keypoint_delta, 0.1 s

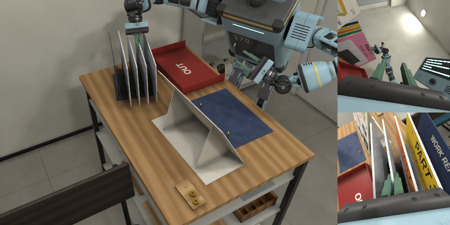R -142 817 1390, 15 76 -64, -98 0 -22, 5. L 316 754 1201, -83 -40 39, 53 -78 33, 40. Base. Camera 1020, 0 66 75, 100 0 0

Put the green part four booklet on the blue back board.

R500499500495500499505500501 L496506500515492509507486509 B500500500
